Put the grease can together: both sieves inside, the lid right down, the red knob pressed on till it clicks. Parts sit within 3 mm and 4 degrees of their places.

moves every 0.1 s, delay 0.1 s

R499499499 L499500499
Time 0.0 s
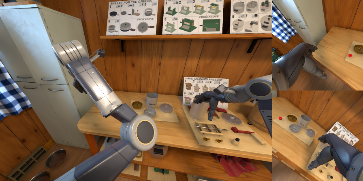C528 R586576344489599510500489599096t515488623i521606624m504606625r487607622l472604602e616588269 L447556355525594521574496433096t515512623i521394624m504394625r487393622l472396602e500560298

B504502500
B513508500
B525516501
B535523501
B544528501
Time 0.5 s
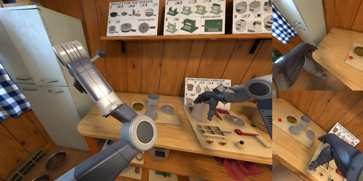C527 R585576345488599511500489599096t515488623i521606624m504606625r487607622l472604602e616588269 L447556356524594522575496433096t515512623i521394624m504394625r487393622l472396602e500561298

B548531501
B549531501
B546529501
B540525501
B531520501
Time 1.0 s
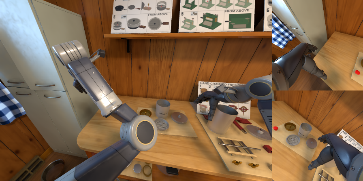C528 R586576344489599510500490599096t515488623i521606624m504606625r487607622l472604602e618587266 L447557355525595521574495433096t515512623i521394624m504394625r487393622l472396602e502560295

B520513501
hold
hold
hold
hold
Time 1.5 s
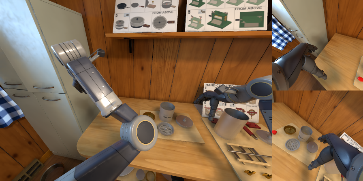C528 R586576344489599510500489599096t515488623i521606624m504606625r487607622l472604602e617588269 L447556354525594522574496433096t515512623i521394624m504394625r487393622l472396602e501560298

hold
hold
hold
hold
hold
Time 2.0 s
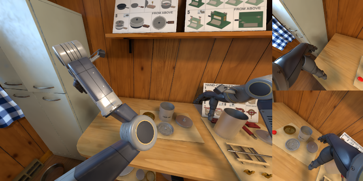C528 R586576344489599510500490599096t515488623i521606624m504606625r487607622l472604602e617587269 L447557355525595521574496433096t515512623i521394624m504394625r487393622l472396602e501560298

hold
hold
Rr500499500
Ri501500500m501500500r500480501l501492504
Ri502500500m502500500r501448487l503463506
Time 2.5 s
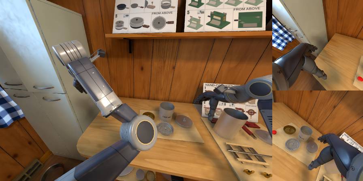C528 R586576344489599510500490599096t515488623i521606624m504606625r487606622l472604602e616588269 L447556355525595521574496433096t515512623i521394624m504394625r487393622l472396602e501560298

Rr502437457l507439486
Ri502500500r502457447l506445457
Rr502485460l504473453
Rr501498486l501496471
Rr500500498l500501491
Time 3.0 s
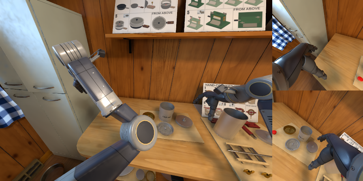C528 R586576344489599510500490599096t515488623i524605624m506606625r490540570l478538565e616588269 L447556355525595521574496433096t515512623i521394624m504394625r487393622l472396602e501560298

R498500500t500504501i500493501m500496500r500500497l501500497
R491503503t500512501i500485501m500488500
R482507508500501499500t500511501i500486501m500488500l500500499
R473512515t500513500i500489500m500488500
R465516520500502499500t500512500i500489500m500488500
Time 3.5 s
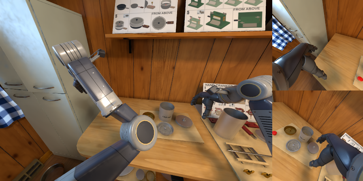C528 R581578347490599510501490599079t515499624i524591626m506595625r490540567l479539560e615588272 L447556355525595521574496433096t515512623i521394624m504394625r487393622l472396602e500560298

R460519522500502499500t500513500i500489500m501488500
R458520523500502499500t500513500i500489500m501488500e483502522
R458521523500502499500t500512500i500490500m500488500e481501522
R458521523500502499500t500509500i500495500m500493500e478501523
R458522524500502499500t500502500i500496500m500495500e476502523
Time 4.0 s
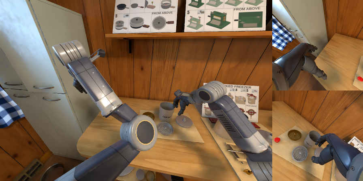C528 R560590360492599510504491599043t515517624i524575626m506577625r490540567l479539560e606590283 L447556355525595521575496433096t515512623i521394624m504394625r487393622l472396602e501560298

R460523525500502498500t500502500m500497500e474502523
R461524526500503498500t500504499i500496499m500497499r500500499e473501522
R462525527500503499500t501518496i499490498m500491497r500500497l500501498
R465526527500502499500t500504499i500498499m500498499r500500499l500501500
R468527528499502499500t500496501i500503501m500502501r500500501l500500501
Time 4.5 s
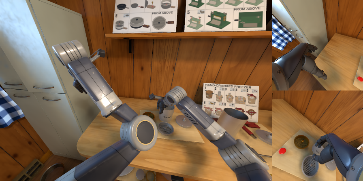C528 R539603375495599509508492599024t516529623i523567624m506569624r490540565l479539559e592590295 L447556355525595521575496433096t515512623i521394624m504394625r487393622l472396602e501560298

R471530530498501500500t499491502l500500501
R476532531497500500500m500502501r500500501
R484530529496500500500i500501500
R491526524497501500500
R497518516498501501500
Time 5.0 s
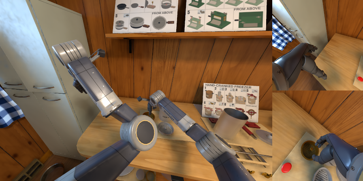C528 R526620391496600502509498600035t515522624i524572626m506572625r490540566l478540560e575590303 L447556355525595521575496433096t515512623i521394624m504394625r487393622l472396602e501560298

R500511509
R501505505500500500500
R500502502
hold
hold
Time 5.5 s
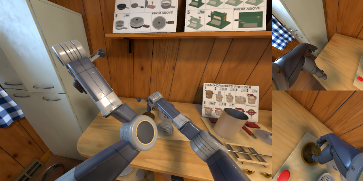C528 R525625395495600501510500600035t515521624i524572626m506572625r490540566l478540560e570590305 L447556355525595521574496433096t515512623i521394624m504394625r487393622l472396602e501560298

R501499499
hold
hold
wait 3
R499499498e501496501
hold
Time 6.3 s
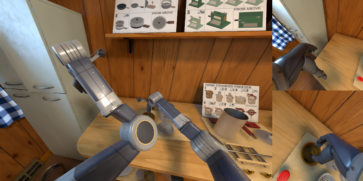C528 R526625395495600501510500599035t515521624i524572626m506572625r490540566l478540560e570590305 L447556355525595521574496433096t515512623i521394624m504394625r487393622l472396602e501560298

R500498498
hold
hold
R500509499t500504500i500495500m500496500
R500517499t500505500m500495500
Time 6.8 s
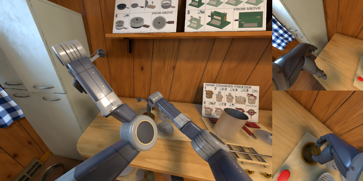C528 R526625395495600501510500599035t515521624i524572626m506572625r490540566l478540560e571589305 L447556355525595521574496433096t515512623i521394624m504394625r487393622l472396602e501560298

R500519499i500494500m500495500
R500515499t500504500i500494500m500495500
R500508498t500504500i500494500m500495500
Ri500494500m500495500
R500500499t500504500i500494500m500495500
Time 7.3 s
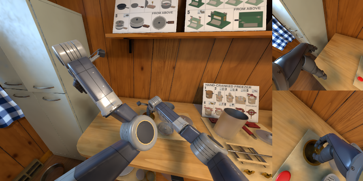C528 R526633395495600501510500600021t515528624i524563626m506565625r490540566l478540560e570593304 L447556355525595521574496433096t515512623i521394624m504394625r487393622l472396602e501560298

Rt500504500i500494500m500495500
Rt500504500i500494500m500495500
Rt500504500i500494500m500495500
Rt500499500i500496500m500497500
Rt501508498i499496498m500497498r500500499
